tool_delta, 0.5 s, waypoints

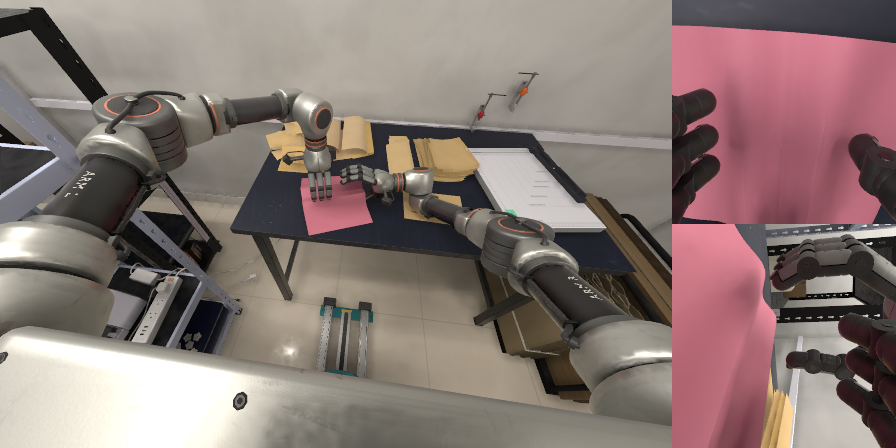R 35 499 543, -99 10 -1, -10 -99 0, 78, tips 0 -49 145, 23 41 147, 0 46 147, -23 41 147. L -54 495 543, 0 100 0, -17 0 99, 81, tips 0 50 145, 23 -49 147, 0 -48 146, -23 -49 146. Camera 1319, 0 79 62, 100 0 0

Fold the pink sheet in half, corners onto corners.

R500500500500500500521t500500501i500526498m500522498r500526498 L500500500500500500501t500500500i500500500m500500500r500500500
